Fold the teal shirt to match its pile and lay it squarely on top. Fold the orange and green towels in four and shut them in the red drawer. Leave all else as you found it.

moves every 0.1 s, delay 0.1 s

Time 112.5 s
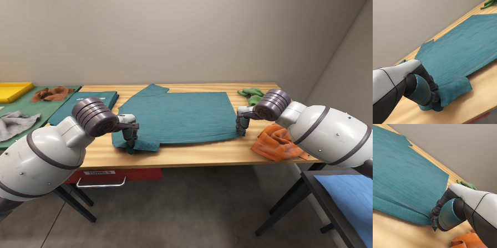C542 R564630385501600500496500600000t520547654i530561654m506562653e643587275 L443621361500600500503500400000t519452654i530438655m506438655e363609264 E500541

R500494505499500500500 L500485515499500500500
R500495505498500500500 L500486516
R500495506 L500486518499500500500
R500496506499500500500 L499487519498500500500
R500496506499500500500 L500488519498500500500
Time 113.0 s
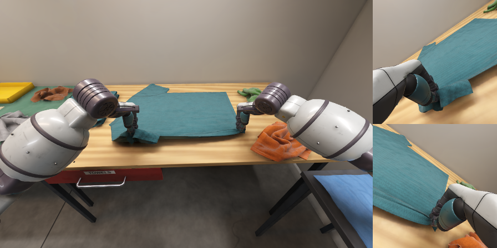C542 R564627388501600497496503600000t520547654i530561654m506562653e642586278 L443613369500600498503498400000t519452654i530438655m506438655e367607273 E500541

R500497506498500500500 L500490520
R500497507498500500500 L500492520499500500500e507492516
R500498507498500500500 L500494520498500500500
R499498507498500500500m501490494 L500495521498500500500
R499499508498500500500 L500496521498500500500
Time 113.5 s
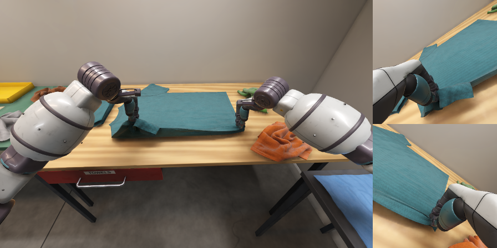C542 R564625391500600494496506600000t520547654i530561654m506562653e640586282 L443608380500600494503494400000t519452654i530438655m506438655e371603283 E500541

R500499509498500499500 L499496521
R500499508498501499500 L499497521499500500500
R500499507 L499498518498500500500
R500500505499500500500 L500499513
L501500507
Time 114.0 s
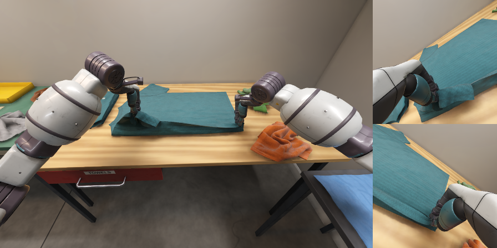C542 R563624395501600491497510599000t520547654i530561654m507562653e636585286 L443607391500600490503490401000t519452654i530438655m506438655e377600290 E500541

L500500502
hold
hold
hold
hold
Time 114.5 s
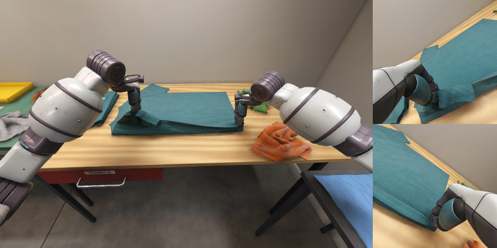C542 R563624396501599490496510599000t520547654i530561654m507562653e636585286 L443606392500600490503490401000t519452654i530438655m506438655e378600291 E500541

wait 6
R500500502499500500500 L500501505499500500500
R500500505498500500500 L500502511498499500500
R499501508496500500500 L499503518496499500500
R499501509495500500500 L499505523495500500500
R499501509496500500500 L499507525496500500500
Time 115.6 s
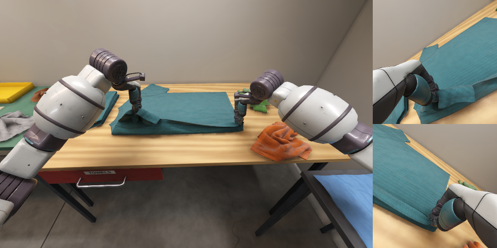C542 R563625398501599487496513599000t520547654i530561654m507562653e634585289 L443607397501599487504487401000t519452654i530438655m506438655e381598295 E500541

R500501508496500500500 L499508524496500500500
R500501508496500500500 L499509521496500500500
R499501508495500500500 L499509520496500500500
R500502507495500500500 L499510520496500500500
R500502507496500500500 L499510520496500500500
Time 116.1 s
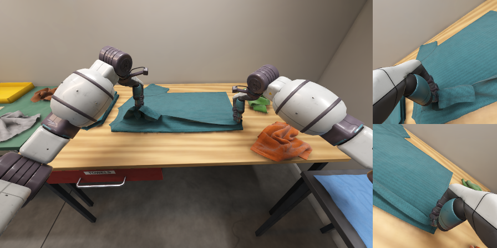C542 R563625402501598478496522598000t520547654i530561654m507562653e629583295 L442612408501597478504478403000t518452654i530438655m506438655e389595303 E500541

R500502506496500500500 L500512518497500500500
R500503506497500500500 L500514516497500500500
R500504506497500499500 L500516515497500500500
R499506505497500499500 L499518515497500500500
R499507505496500500500 L499519515497500500500e511495508
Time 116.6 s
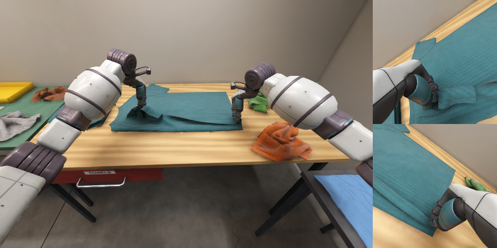C542 R563627405501596471496529596000t520547654i530561654m507562653e624583299 L442619417501596470503470405000t518452654i530438655m506438655e397592309 E500541

R500507504496500500500 L499519514498500500500e510495507
R500506504 L500516510498500500500
R500504503499500500500 L501512507
L500506503
L499502501500499500500
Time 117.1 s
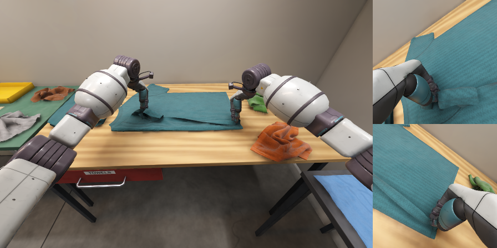C542 R563630407501594466496534594000t520547654i530561654m507562653e621583302 L442628423501594466503466406000t518452654i530438655m506438655e402590312 E500541

hold
L500500500500500500500
hold
hold
R500501501501500500500t506537482i498477488m500491495 L500500501502500500500t507461482i498524488m501512493
R500501502502500500500t504520492i500496498m499503499 L500500501503500500500t505480491i499508496m500499497
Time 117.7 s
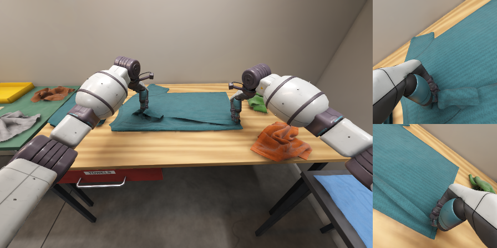C542 R563630407501594466496534594000t520547654i530561654m507562653e621583302 L442628424501594466504466406000t518452654i530438655m506438655e403590313 E500541

R500500502503500500500t502493499i500517502m499518501 L500501501504500500500t503507498i500485500m500487498
R500500502504500500500t501479500i499525500m499525501 L500501502504500500500t503521500i500476500m500481500
R500501502504500500500t501475501i499524500m500523501 L499502502504500500500t504525500i499476500m500476500
R500501502504500500500t500483501i499515499m500512501 L500502502504500500500t501519501i500483500m500484501
R500501502504500500500t500495500i500505499m500503500 L501502501504501500500t500506500i500494500
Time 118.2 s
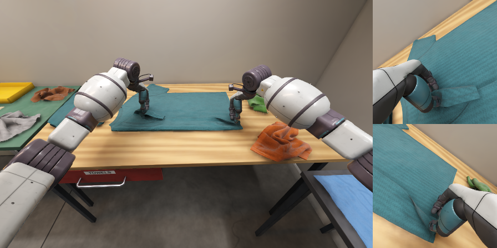C542 R563630408501596472496529596032t522533653i530583655m506585654e622584300 L442629425501596472504472404028t522467653i530417655m506419654e401593311 E500541

R500501502504500500500 L501501501504501500500m500499501
R500501502504501500500 L500501501504500501500
R500501502504501500500 L500502501503500501500
R500501502504500500500 L500502502503500500500
R500501503503500500500 L500501502504500500500
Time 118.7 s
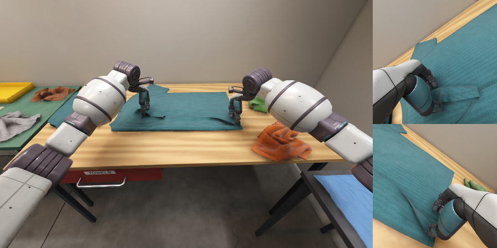C542 R563631409501598479497521598041t522527653i530588654m506589654e624585298 L442630426500598479503479402041t522473653i530411655m506412655e399595308 E500541

R501501503503500500500 L500501502504500500500
R500501502504500500500 L500501502504500500500
L499501501
hold
R500500500
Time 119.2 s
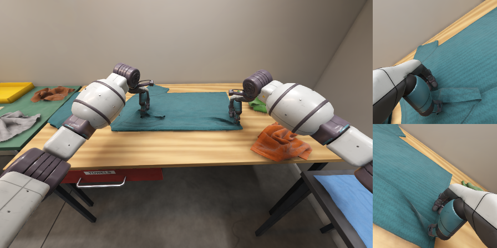C542 R563631411501599484497516599041t522527653i530588654m506589654e625586297 L442630427500599485503485401041t522473653i530411655m506412655e397597306 E500541

hold
hold
R500500500502500501500 L501500500503500500500
R500500500505500501500 L501501500506500500500
R500499501509500500500 L500501501509500500500
R500499503512500500500 L499500503511500500500
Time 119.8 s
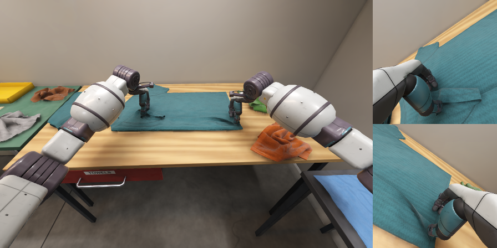C542 R563632411500599489497511599041t522527653i530588654m506589654e626586295 L442631427500600491503491400041t522473653i530411655m506412655e396598305 E500541

R500500504513499501500 L499501505512500500500
R500500504512499501500 L500501506512500501500
R500500506511500501500e505511489 L501502507511500501500
R500501507510500501500 L500501509510500500500
R499501510507500500500 L499501512507500500500e499501498
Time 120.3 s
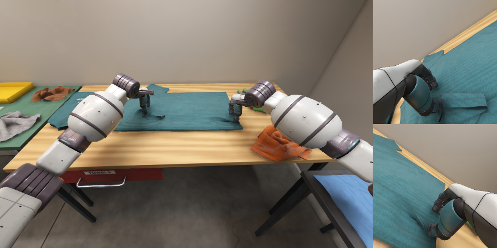C542 R563631415499599511496489599041t522527653i530588654m506589654e631590289 L442631431499599512503512401041t522473653i530411655m506412655e392604299 E500541

R500500513504500500500 L499500516504500500500
R499500515502500500500 L499500520502500500500
R500502517502500500500 L500502521501500500500
R499500519 L500500522502500500500
R500501518502500500500 L499499521
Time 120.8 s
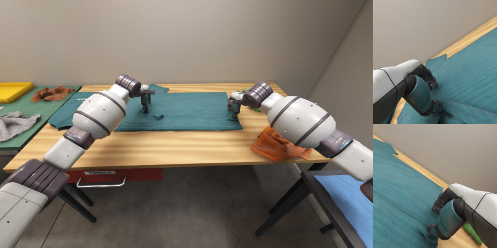C542 R562631423499598517496483598041t522527653i530588654m506589654e628592290 L442631441500599517503517402041t522473653i530411655m506412655e396603302 E500541

R499500517 L499499519502500500500
R499499516 L499499518
R499497516 L499498515
R500496515499500500500 L500496513499500500500
R499493514498500500500 L499492512498500500500
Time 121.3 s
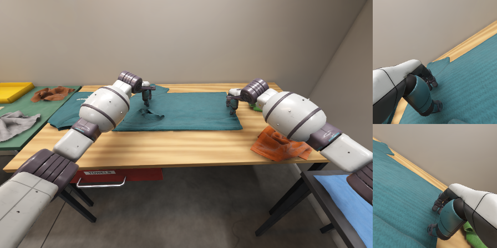C542 R562631432499598518496482598041t522527653i530588654m506589654e623591296 L441631451500598519503519402041t522473653i530411655m506412655e402599307 E500541

R500489514497500500500 L500489511497500500500
R500486514497500500500 L500487510497500500500
R499483514497500500500 L500484510497500500500
R499482513497501500500 L499482509497500500500
R500481512498501499500 L500482507498500500500
